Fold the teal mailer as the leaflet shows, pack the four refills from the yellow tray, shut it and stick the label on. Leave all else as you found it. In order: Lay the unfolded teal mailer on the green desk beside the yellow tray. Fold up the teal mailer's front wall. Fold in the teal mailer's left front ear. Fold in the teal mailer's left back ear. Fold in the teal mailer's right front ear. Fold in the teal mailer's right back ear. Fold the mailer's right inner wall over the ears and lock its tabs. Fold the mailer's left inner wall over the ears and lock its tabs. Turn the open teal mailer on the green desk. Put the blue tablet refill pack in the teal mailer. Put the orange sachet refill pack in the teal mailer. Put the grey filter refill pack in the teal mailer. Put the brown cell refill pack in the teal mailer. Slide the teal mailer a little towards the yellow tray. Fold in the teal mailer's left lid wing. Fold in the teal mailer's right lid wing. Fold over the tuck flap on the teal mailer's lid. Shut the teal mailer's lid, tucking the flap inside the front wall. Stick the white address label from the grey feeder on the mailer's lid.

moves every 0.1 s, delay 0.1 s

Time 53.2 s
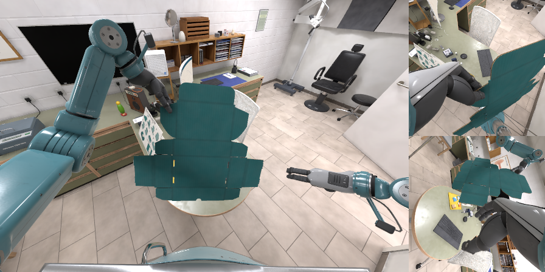C544 R586608310500587550406483530070t515504624i521589626m504589625e625568212 L470559346550573452499445416000t515462624i521451625m504450625e417558301

R501507499e496514499 L501507499e500507500
R500512500e496519499 L500511500e500512501
R500515501e497522500 L500515501e500515501
R500519501e497525500 L500519500e500519501
R500522500e496527500 L500522500e500522500
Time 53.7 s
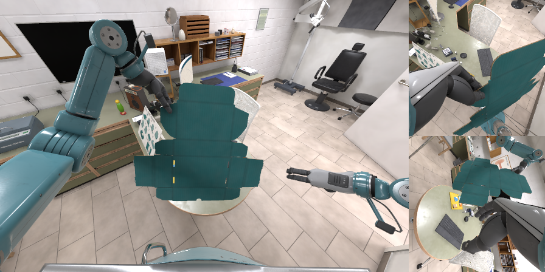C544 R586608310500587550406483530070t515504624i521589626m504589625e623572211 L470559346550573452500445416000t515462624i521451625m504450625e417558301

R500526499e496528499 L500525500e499524499
R500526500e496527500 L500525500e499524500
R500524500e497526500 L500524500e499523500
R500522500e498525500 L500522500e499522501
R500522500e498525500 L500523500e499523501
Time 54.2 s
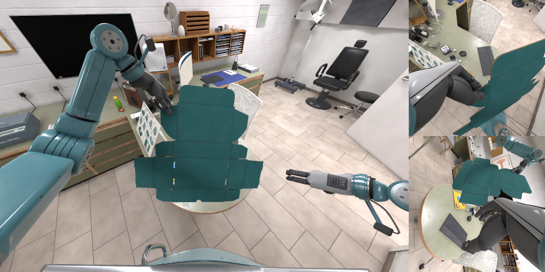C544 R586610309500587550406483530070t515504624i521589626m504589625e621574211 L470561345550573452500445416000t515462624i521451625m504450625e416559300

R500522500e498525500 L500522500e499523501
R500522500e498525500 L500522500e499523501
R500523500e498525500 L499522500e499523501
R500521500e498524501 L499521500e499522501
R500521500e498523501 L500522500e499522501
